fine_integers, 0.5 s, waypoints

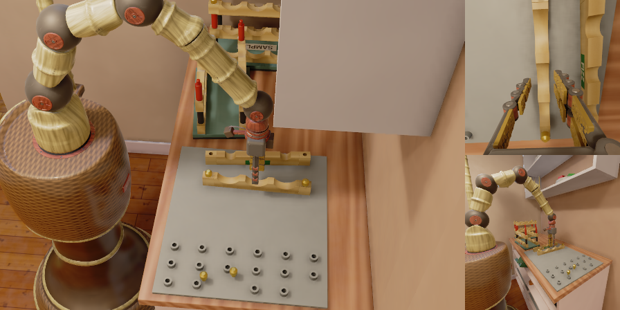R 607 53 84, 1 0 -100, -9 100 0, 42. Base. Camera 780 -1079 1484, -14 64 -76, 98 21 -1
60722,5262,8428,-1339,31331,-15,4192,0,0,0

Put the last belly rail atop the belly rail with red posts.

60996,5405,3351,-1179,31341,-35,4192,5,0,0
